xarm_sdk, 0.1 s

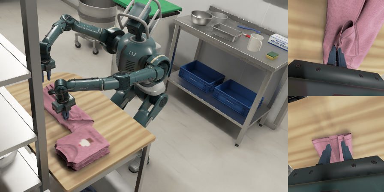R 547 -209 875, 1 1 -100, -100 -1 -1, 30. L 602 112 834, -13 -1 -99, -99 -2 13, 4. Base. Camera 1223 1178 1892, -61 -54 -58, -73 67 14
right.set_servo_cartesian([547.4, -209.0, 874.9, -179.5, 0.3, -89.2])
right.set_gripper_position(234)
left.set_servo_cartesian([602.0, 111.7, 834.4, 172.8, -0.3, -89.0])
left.set_gripper_position(30)
base.move(0.0, 0.0, 0.0)

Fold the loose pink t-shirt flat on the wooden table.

right.set_servo_cartesian([547.2, -208.9, 875.1, -179.5, 0.3, -89.2])
left.set_servo_cartesian([593.8, 111.8, 844.9, 172.6, -0.4, -88.9])
left.set_gripper_position(22)
base.move(-0.1, 0.0, 0.0)
